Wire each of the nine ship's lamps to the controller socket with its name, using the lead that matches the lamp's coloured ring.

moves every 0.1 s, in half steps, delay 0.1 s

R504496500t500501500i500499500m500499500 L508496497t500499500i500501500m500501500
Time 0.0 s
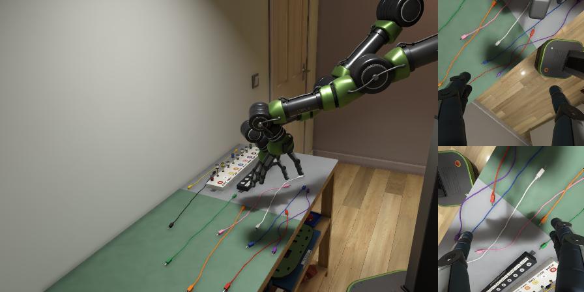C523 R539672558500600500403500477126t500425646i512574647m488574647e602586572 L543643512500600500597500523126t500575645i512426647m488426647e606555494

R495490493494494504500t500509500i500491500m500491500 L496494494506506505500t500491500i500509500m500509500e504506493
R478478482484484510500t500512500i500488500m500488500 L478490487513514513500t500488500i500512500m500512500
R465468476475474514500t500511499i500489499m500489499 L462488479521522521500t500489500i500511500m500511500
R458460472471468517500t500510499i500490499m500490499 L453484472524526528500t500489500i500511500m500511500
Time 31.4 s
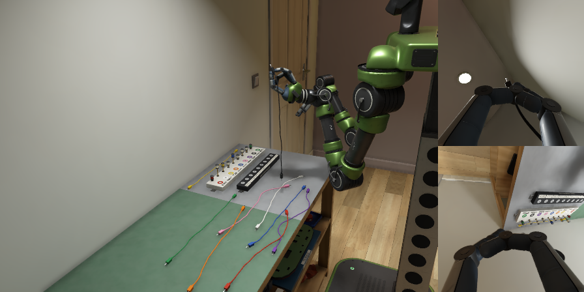C523 R605656718439579495477476406000t500482645i512478598m488520647e664669650 L552572594433426499427567484000t500510646i512521597m488490644e618673548

L523580512453492481500
L512580508455490482500
L506580505455490482500
L500582504455488482500
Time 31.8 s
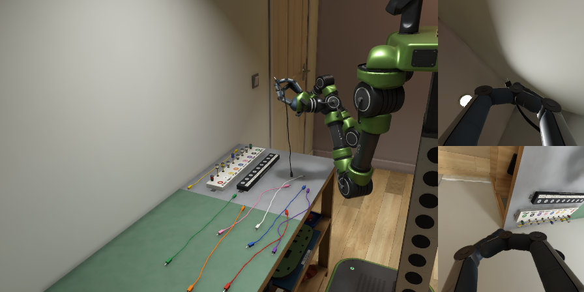C523 R605656718439579495477476406000t500482645i512478598m488520647e664669650 L556586597425435514435567463000t500510646i512521597m488490644e622675539

L496582503455488482500
L491582504454488479500
L490580506454488479500
L489578513454490479500
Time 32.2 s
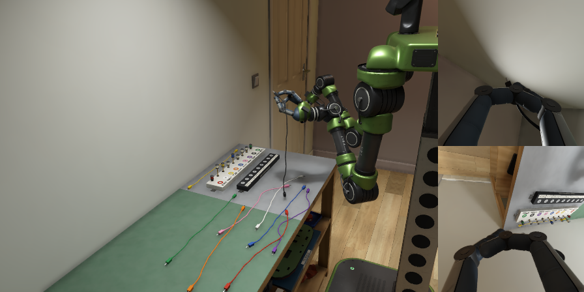C523 R605656718439579495477476406000t500482645i512478598m488520647e664669650 L555600598417449524445561443000t500510646i512521597m488490644e624676532

L488576519453492481500
L487574530453494481500
L486572538453496481500
L487568549453500481500
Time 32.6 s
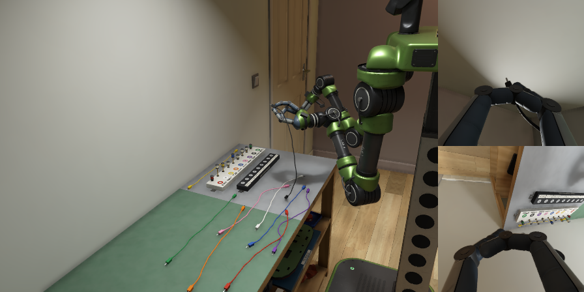C523 R604656718439579495477476406000t500482645i512478598m488520647e664669650 L553613602412466532454549426000t500510646i512521597m488490644e624676531

L487564558453502481500
L488558570453504481500
L488552572454506484500
L493536555468506488500
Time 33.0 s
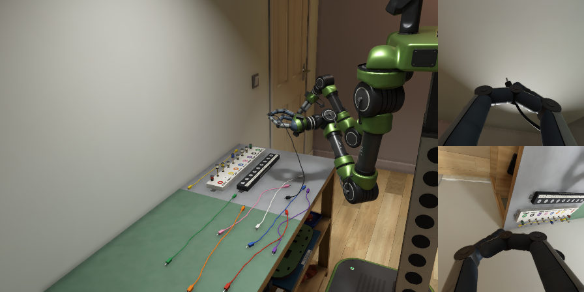C523 R604656718439579495477476406000t500482645i512478598m488520647e664669650 L550624613409484539458532415000t500510646i512521597m488490644e623675537

L496518530
R502498496 L498506508
hold
hold
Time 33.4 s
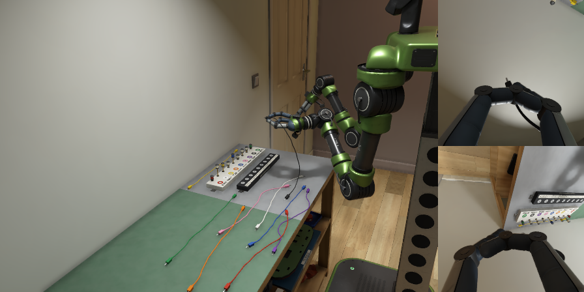C523 R605657718439579495477476406000t500482645i512478598m488520647e664669650 L549628619410492542457524413000t500510646i512521597m488490644e622675539

hold
hold
hold
R498498499 L500500496
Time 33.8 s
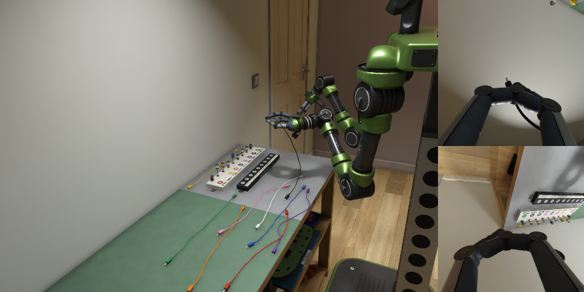C523 R605657718439579495477476406000t500482645i512478598m488520647e664669650 L549628619410493542457524413000t500510646i512521597m488490644e622675539

hold
hold
hold
hold
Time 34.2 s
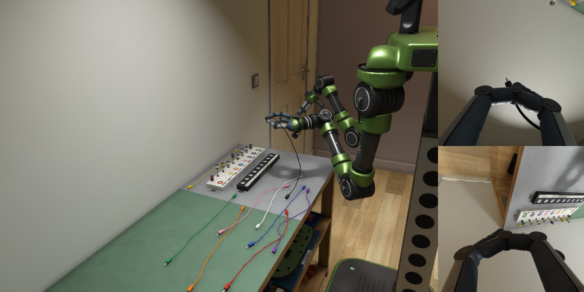C523 R604657718439579495477476406000t500482645i512478598m488520647e664669650 L549628618410492542457524413000t500510646i512521597m488490644e622675539

L496514527485502495500
L489528557470506489500
L486540582458510486500
L483544592454512484500
L483546592453514486500
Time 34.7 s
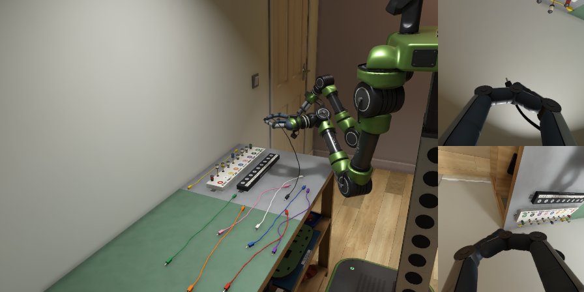C523 R604657718439579495477476406000t500482645i512478598m488520647e664669650 L547633628411505545455512411000t500510646i512521597m488490644e620673548

L482546589453514486500
L483548588453516486500
L481548587453516486500
L481550587454516484500
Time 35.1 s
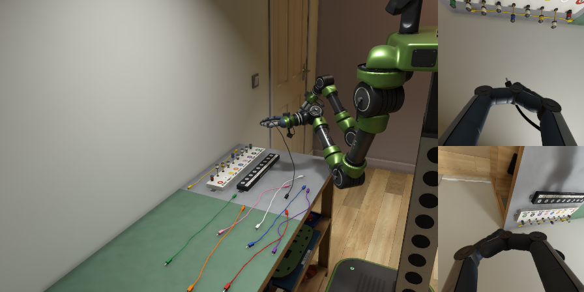C523 R604657718439579495477476406000t500482645i512478598m488520647e664669650 L544641643416524548449493414000t500510646i512521597m488490644e617669558

L481550587456518485500
L482550585456520485500
L482550585455520487500
L482550585457522487500
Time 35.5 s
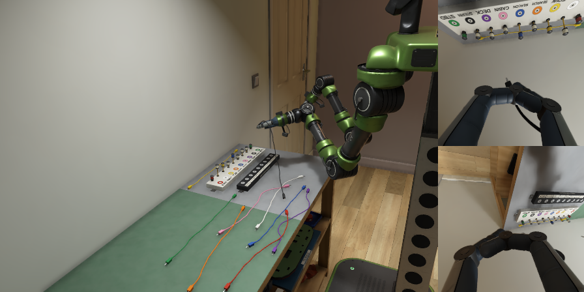C523 R604657718439579495477476406000t500482645i512478598m488520647e664669650 L541651658424544547439476424000t500510646i512521597m488490644e614664569

L484550586458524486500
L483550588461526485500
L485550589461528485500
L487554585462528483500
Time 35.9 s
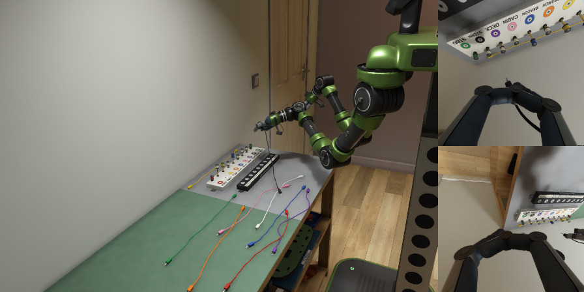C523 R604657718439579495477476406000t500482645i512478598m488520647e664669650 L538660673434560544428465440000t500510646i512521597m488490644e610656580

L488562577462530483500
L490578564462528481500
L492592547463526479500
L495600529467520481500
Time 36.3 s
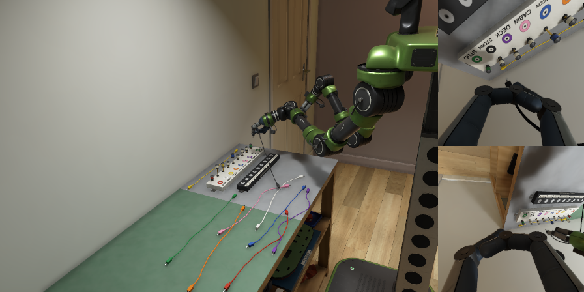C523 R604657718439579495477476406000t500482645i512478598m488520647e664669650 L537671686447576538417461461000t500511646i512521597m488490644e605646590

L496600512473516482500
L498584504482510487500
L499560502491504491500
L502534501
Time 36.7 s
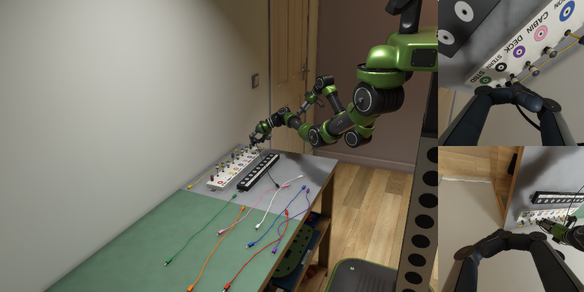C523 R604657718439579495477476406000t500482645i512478598m488520647e664669650 L536688689457585530410465474000t500511646i512521597m488490644e602639595

hold
hold
L502498496500500500500
hold
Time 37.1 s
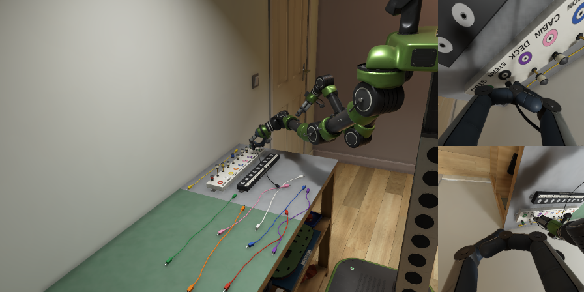C523 R604657718439579495477476406000t500482645i512478598m488520647e664669650 L536691689458586530410465474000t500511646i512521597m488490644e602638595

hold
hold
L499496497
hold
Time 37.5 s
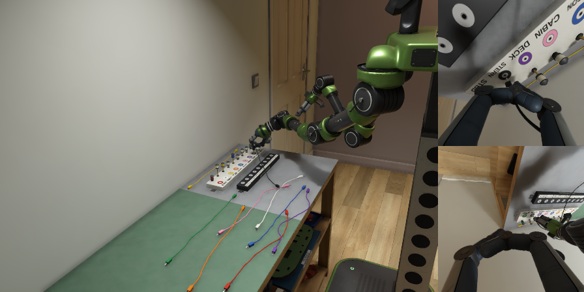C523 R604657718439579495477476406000t500482645i512478598m488520647e664669650 L536691689458586529410465474000t500511646i512521597m488490644e602638595

hold
L502496496
hold
hold
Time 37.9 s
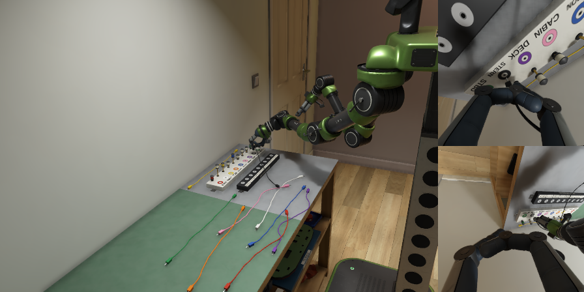C523 R604657718439579495477476406000t500482645i512478598m488520647e664669650 L536691689458586529410465474000t500511646i512521597m488490644e602638595

hold
hold
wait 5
L503502495502500501500
L504506491
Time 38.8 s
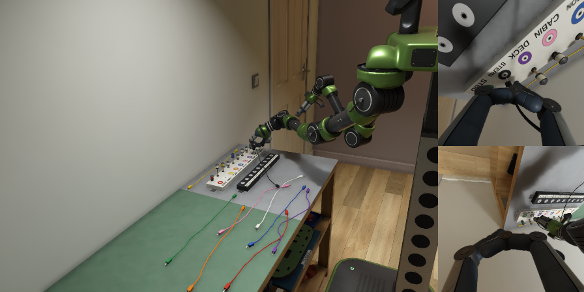C523 R604657718439579495477476406000t500482645i512478598m488520647e664669650 L536691689458586530410465474000t500511646i512521597m488490644e602638595

L504508493
L502508496503500499500
L499508502
L498508504
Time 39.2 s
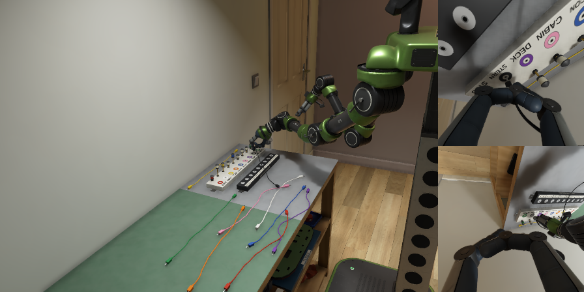C523 R604657718439579495477476406000t500482645i512478598m488520647e664669650 L536692689458586531410466473000t500511646i512521597m488490644e602639595

L499506502
L499508497
L500508496
L503512495
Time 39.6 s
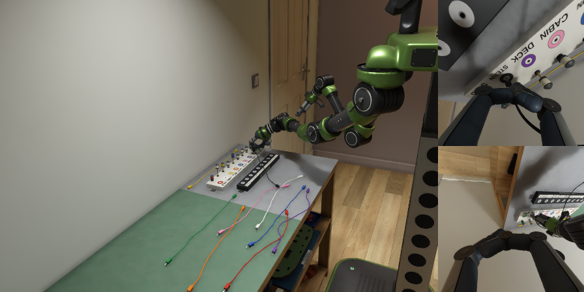C523 R604657718439579495477476406000t500482645i512478598m488520647e664669650 L536694689459586531410466473000t500511646i512521597m488490644e602638596

L502510496
hold
hold
hold
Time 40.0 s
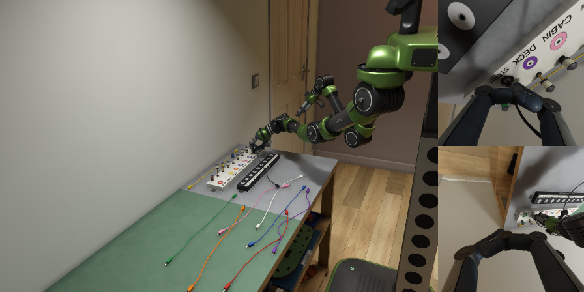C523 R604657718439579495477476406000t500482645i512478598m488520647e664669650 L536695689458586531410466473000t500511646i512521597m488491644e602638596

L500506496
L500510496
L500514496
L500516496
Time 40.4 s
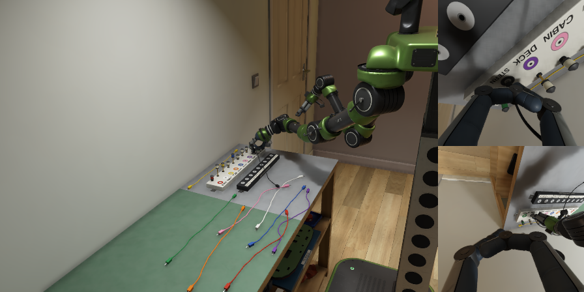C523 R604657718439579495477476406000t500482645i512478598m488520647e664669650 L536696690458585531410466473000t500511646i512521597m488491643e602637596

L500516496
L501518494
L501518494
L501520494
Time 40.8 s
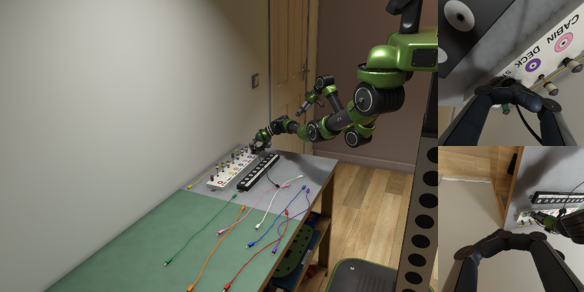C523 R605656718439579495477476406000t500482645i512478598m488520647e664669650 L536697690458585532410466473000t500512647i512521597m488492642e602636597

hold
hold
Lm500514494
Lm500513494
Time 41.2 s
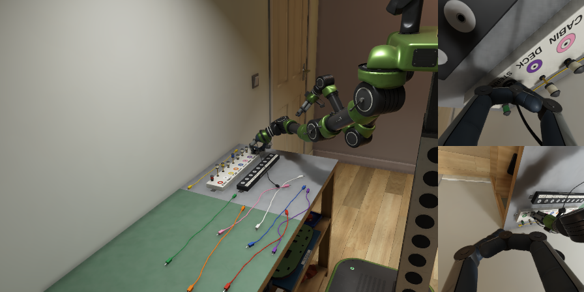C523 R604657718439579495477476406000t500482645i512478598m488520647e664669650 L536698690458585532410466473000t500512647i512521597m488493642e602636597

L499514493t500488495
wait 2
L499506493
L499498493
L499494493
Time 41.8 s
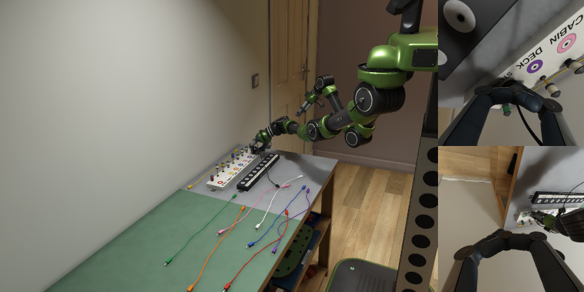C523 R604657718439579495477476406000t500482645i512478598m488520647e664669650 L536698690458585531410466473000t500512646i512521597m488492642e602636597

L499490493
hold
hold
hold
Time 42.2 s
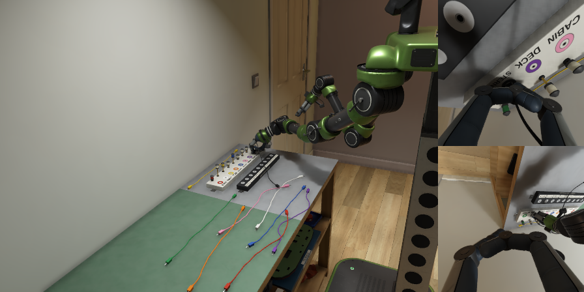C523 R604657718439579495477476406000t500482645i512478598m488520647e664669650 L536697690459586531410466473000t500511646i512521597m488491643e602637596

hold
Lt500513499m500491498
Lt500511498m500492498
Lt500510497m500492498
Lt500504500m500489501
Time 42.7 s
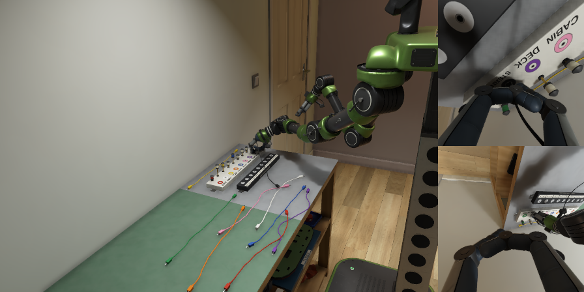C523 R604656718439579495477476406000t500482645i512478598m488520647e664669650 L536697689459586531410466473000t500520645i512521597m488486641e602637596

Lt500499501m500494504
Lt500496502m500500504
Lm500503503
Lt500497500m500502502
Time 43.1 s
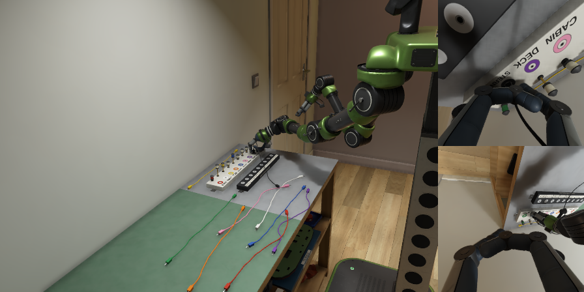C523 R604657718439579495477476406000t500482645i512478598m488520647e664669650 L536697689459586531410466473002t500520645i512521597m488480644e602637596

Lm500500502
hold
hold
L508486488
L516472481
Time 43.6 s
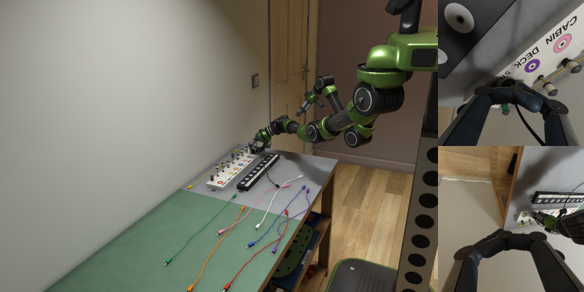C523 R604657718439579495477476406000t500482645i512478598m488520647e664669650 L536697689459586531410466473000t500518645i512521597m488480647e602638596

L526450470
L530428466
L530402466
L526384470
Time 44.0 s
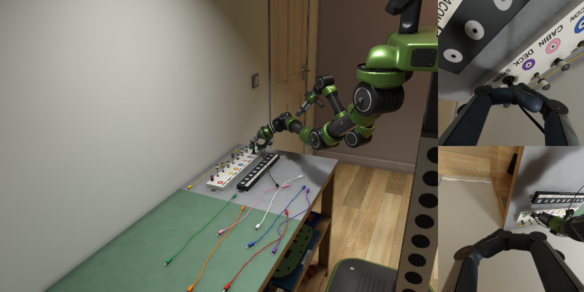C523 R604657718439579495477476406000t500482645i512478598m488520647e664669650 L540689685459586531410466473000t500518645i512521597m488480647e605647589

L521374477
L515380483
L510414489
L504452493
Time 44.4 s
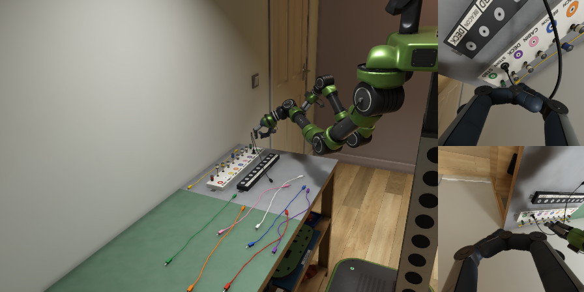C523 R604657718439579495477476406000t500482645i512478598m488520647e664669650 L543668682459586531410466473000t500518645i512521597m488480647e606647589

hold
hold
hold
hold
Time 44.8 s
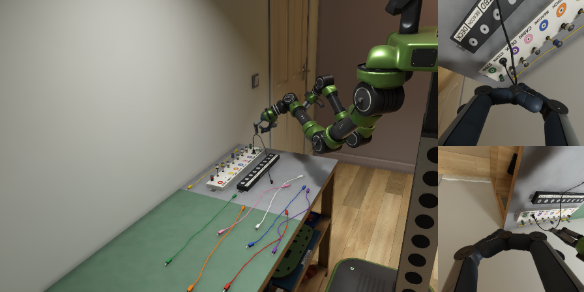C523 R604657718439579495477476406000t500482645i512478598m488520647e664669650 L543666682459586531410466473000t500518645i512521597m488480647e606647589

hold
R502488496e500490500 L501488498e499486502
R502470496e500474500 L501472498e499470502
R502452496e499456502 L501452498e498454504
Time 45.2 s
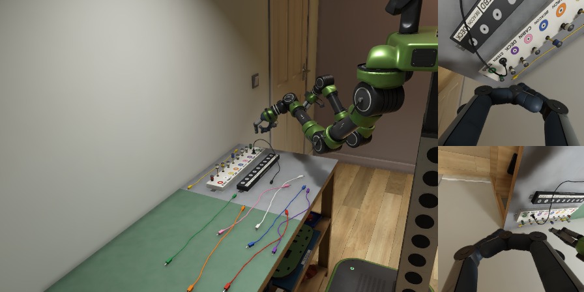C523 R604656718439579495477476406000t500482645i512478598m488520647e664667650 L543665682459586531410466473000t500518645i512521597m488480647e606645589

R502440496e498446504 L502440496e498444504
R501438498e498444504 L502436496e498442504
R499444497e500446500 L502446496e499444502
R499462497e502458496 L502462496e500456500
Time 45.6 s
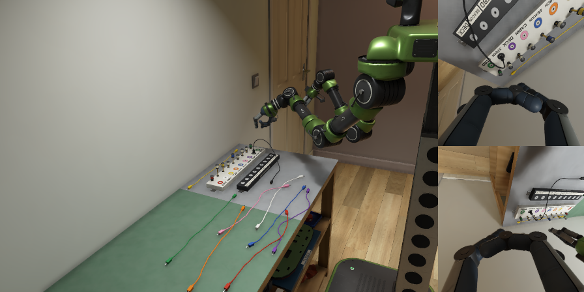C523 R604647718439579495477476406000t500482645i512478598m488520647e664658651 L543655682459586531410466473000t500518645i512521597m488480647e606637589

hold
hold
L499498497
hold
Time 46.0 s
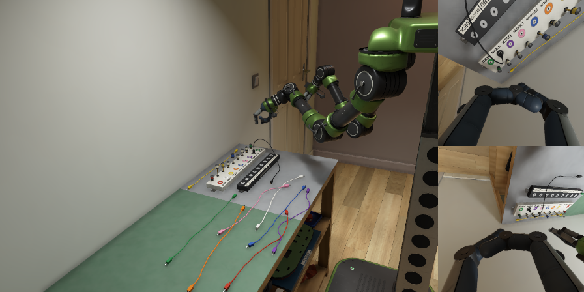C523 R604644718439579495477476406000t500482645i512478598m488520647e664656650 L544652682459586531410466473000t500518645i512521597m488480647e606634589

hold
hold
B500499500
B500490500
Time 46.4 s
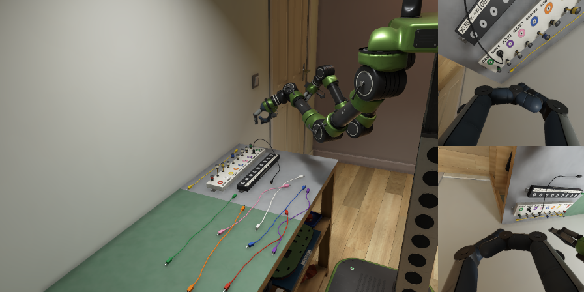C523 R604643718439579495477476406000t500482645i512478598m488520647e664656650 L543652682459586531410466473000t500518645i512521597m488480647e606634589

B500477500
L505498503 B500464500
R509502509499500502500 B500460500
B500464500
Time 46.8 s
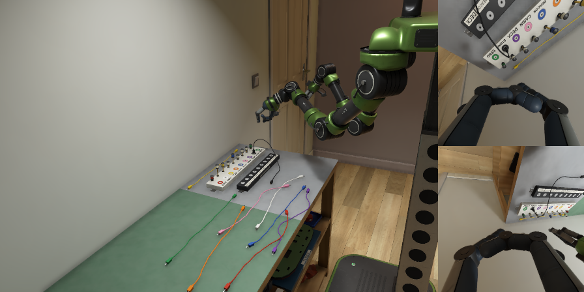C523 R611643729439579495477476406000t500482645i512478598m488520647e671655661 L550652693459586531410466473000t500518645i512521597m488480647e613634600

B500476500
hold
hold
hold
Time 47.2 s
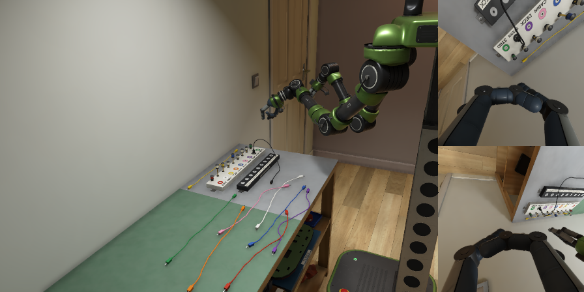C523 R614643735438579495477476406000t500482645i512478598m488520647e674656667 L554652698458586531410466473000t500518645i512521597m488480647e616634605

hold
hold
hold
hold
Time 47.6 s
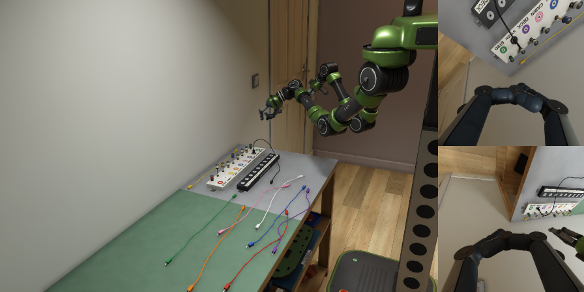C523 R614643735438579495477476406000t500482645i512478598m488520647e674656666 L553652698459586531410466473000t500518645i512521597m488480647e616634605

hold
R497496492
hold
hold
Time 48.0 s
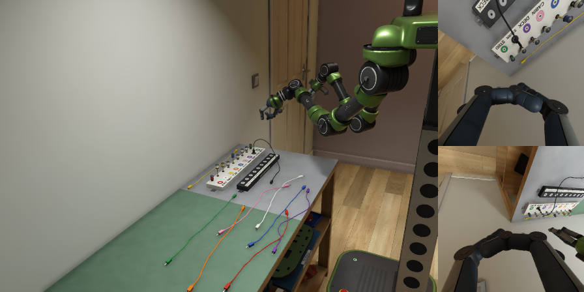C523 R614643734439579495477476406000t500482645i512478598m488520647e674656666 L553652698459586531410466473000t500518645i512521597m488480647e616634605

hold
hold
R487506467487500509500 L493468474502492501500
R472512435473502518500 L483440449504486504500
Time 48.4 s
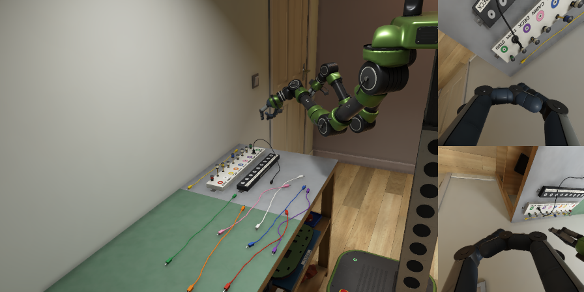C523 R614644734438578494477475406000t500482645i512478598m488520647e674656666 L553652698458586530410466473000t500518645i512521597m488480647e616634605

R460520406463504524500i500501499 L472424421506480505500
R454522394459504524500 L466430403506478505500
R453524389456506521500 L459452386506476505500
R451524388453506517500 L454474377505476507500
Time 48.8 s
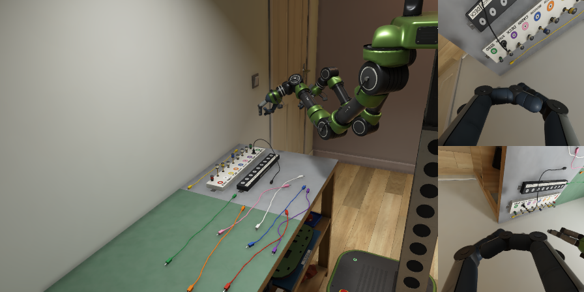C523 R606647718428566480479452415000t500482645i512479597m488520647e677659659 L548640683452583528415465461000t500518645i512521597m488480647e615638601

R449524387453506514500 L453492369505476507500
R451524388451508513500 L453498367505476507500
R451524388452508512500 L451498366505476507500
R452526386452510507500 L453498367506476505500
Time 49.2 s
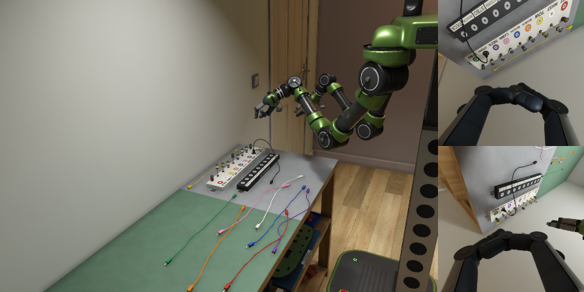C523 R598651699422553467481429432000t500482645i512479597m488520647e680661651 L540639662446580525422463449000t500518645i512521597m488480647e613646590

R451526388451510504500 L453500367506476505500
R451524388451510500500 L453500367504476504500
R451524388452510498500 L452500369504476506500
R453524389451510496500 L452500369505476507500
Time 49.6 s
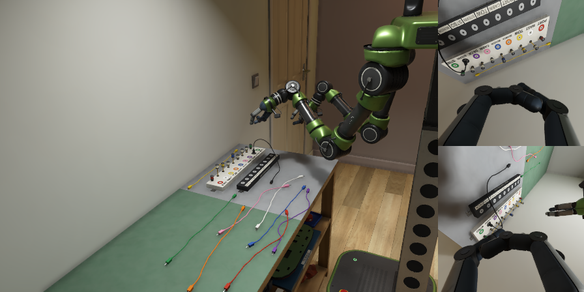C523 R588656679419540458478412458000t500482645i512479597m488520647e682662644 L530639638440578519432463437000t500518645i512521597m488480647e613651579

R452524391453512492500 L452500369505476507500
R453524392453512490500 L451500366505476507500
R453524392453512486500 L451498366505476507500
R453522392454512484500 L453498367505476507500
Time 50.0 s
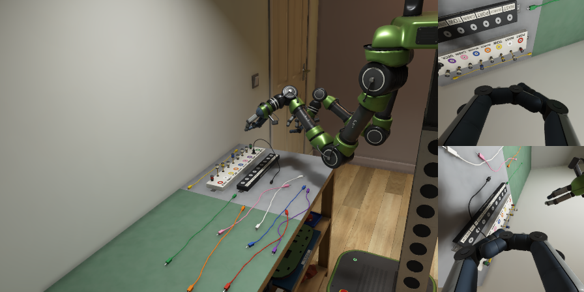C523 R581659663418534454471406482000t500482645i512479597m488520647e684663640 L523639619435575514441463428000t500518645i512521597m488480647e612655569

R453522394456512480500 L452500369505476507500
R453524394457512479500 L453500369505476507500
R454530399458512477500 L453500369506476505500
R459540403459512475500 L453500369506476505500
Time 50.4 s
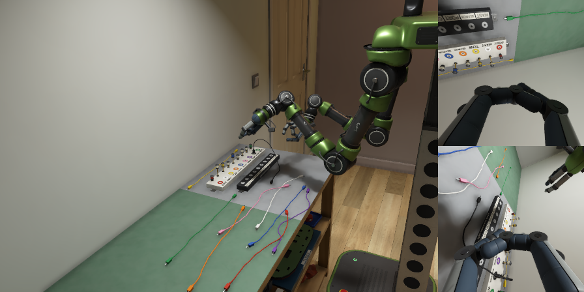C523 R573663646418532452460409507000t500482645i512479597m488520647e683662639 L515639597431572508453464420000t500518645i512521597m488480647e612658561

R462556414460512473500 L452498369505476507500
R467572423462512470500 L452498369505476507500
R470580431462510468500 L453498369505476507500
R473584437465510467500 L453498369505476507500
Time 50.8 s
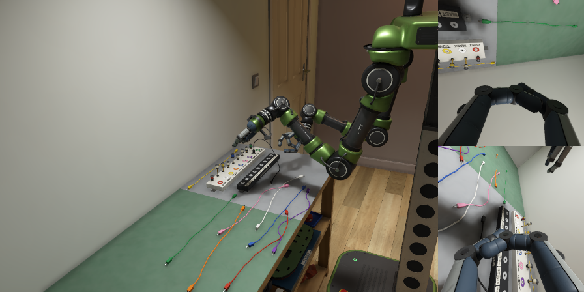C523 R567674632420534450447421530000t500482645i512479597m488520647e681662638 L506639576428570501465465413000t500518645i512521597m488480647e611659555

R475582443466510465500 L453500369504476506500
R476578450470510462500 L453500371504476506500
R479568462470510461500 L456498377505476507500
R484558474471508459500 L461498391505478507500
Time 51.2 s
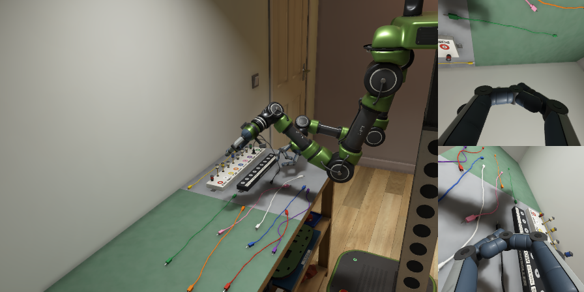C523 R562687624425541448435440546000t500482645i512479597m488520647e676661639 L498640554426567493478467408000t500518645i512521597m488480647e608659550

R486548484473508460500 L475498425504484504500
R490538488475506461500
R494524495483504471500
hold
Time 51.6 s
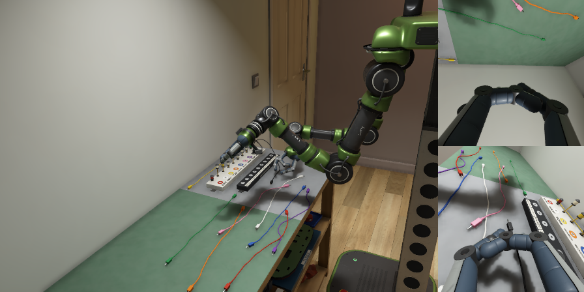C523 R560695621433549444426463556000t500482645i512479597m488520647e668660641 L495640545426566490485469406000t500518645i512521597m488480647e606658548

hold
hold
hold
hold
hold
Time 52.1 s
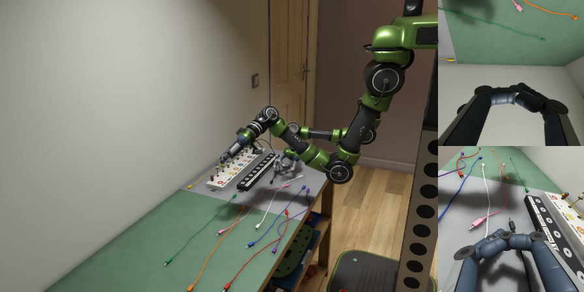C523 R560695621434550444425466557000t500482645i512479597m488520647e667659641 L495640545426566489485468406000t500518645i512521597m488480647e606658548

L504498502
R504498502 L504498502
L504498502
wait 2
R478510482
R453520468
